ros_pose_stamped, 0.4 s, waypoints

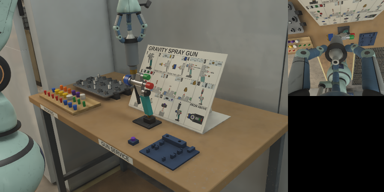R 471 -39 1117, 0 2 -100, -61 -80 -2, 53, tips 0 -34 146, 30 17 146, -31 17 146. Base. Camera -192 -827 1268, 63 70 -35, 72 -69 -7
pose: {position: {x: 0.4712, y: -0.0386, z: 1.1173}, orientation: {x: -0.947, y: 0.320, z: 0.004, w: 0.011}}
gripper: {position: 0.0529}
thumb: {thumb_x: 0.0000, thumb_y: -0.0341, thumb_z: 0.1461}
index: {index_x: 0.0298, index_y: 0.0168, index_z: 0.1458}
middle: {middle_x: -0.0307, middle_y: 0.0171, middle_z: 0.1458}
base: {forward: 0.0000, left: 0.0000, turn_left: 0.000}

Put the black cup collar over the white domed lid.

pose: {position: {x: 0.4713, y: -0.0388, z: 1.1162}, orientation: {x: -0.794, y: 0.608, z: 0.000, w: 0.007}}
gripper: {position: 0.0552}
thumb: {thumb_x: 0.0000, thumb_y: -0.0364, thumb_z: 0.1461}
index: {index_x: 0.0316, index_y: 0.0183, index_z: 0.1459}
middle: {middle_x: -0.0329, middle_y: 0.0177, middle_z: 0.1460}
